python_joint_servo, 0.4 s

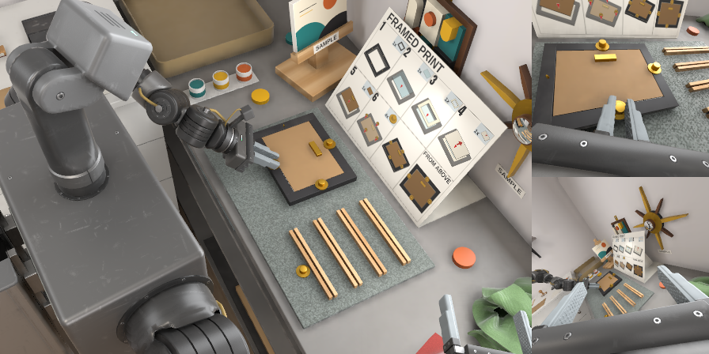R joints -23 75 23 119 -23 29 -92, 470 -363 339, 55 82 -14, 77 -57 -27, 110. L joints 45 60 -95 120 11 -37 -116, 487 236 44, 70 -39 -60, -49 -87 0, 15. Torso joints 754. Base. Camera 5 -521 1165, 31 51 -80, 85 -52 0
right.servo_j([-0.394, 1.314, 0.406, 2.079, -0.403, 0.503, -1.612])
right.gripper.move(0.110)
left.servo_j([0.783, 1.040, -1.652, 2.093, 0.187, -0.639, -2.028])
left.gripper.move(0.015)
torso.move(0.754)
base.move(0.000, 0.000, 0.000)

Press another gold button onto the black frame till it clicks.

right.servo_j([-0.393, 1.314, 0.402, 2.079, -0.401, 0.503, -1.613])
left.servo_j([0.799, 1.045, -1.650, 2.109, 0.154, -0.661, -2.004])
left.gripper.move(0.027)
